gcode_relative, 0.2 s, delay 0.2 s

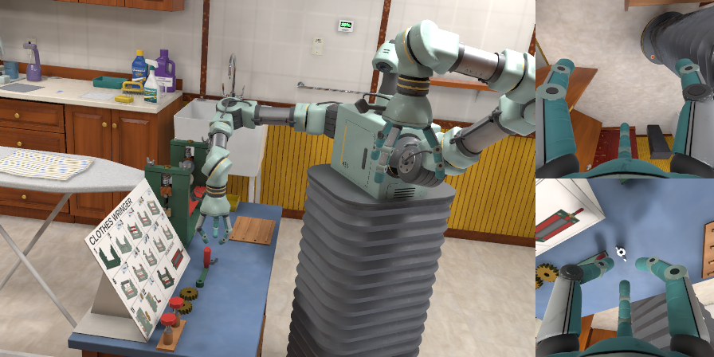R 459 -183 90, -1 0 -100, -99 -13 1, 36, tips 0 -26 147, 22 13 147, -23 13 147. L 271 410 528, 0 0 -100, 0 -100 0, 142, tips 0 82 147, 71 -41 147, -71 -41 147. Base. Camera 898 1199 840, -38 -86 -35, -92 37 9

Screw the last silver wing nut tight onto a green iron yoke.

T1 G91 G1 X0.0 Y0.0 Z0.0 A0.0 B0.0 C0.0 S36.9
T2 G91 G1 X-0.4 Y-0.1 Z0.1
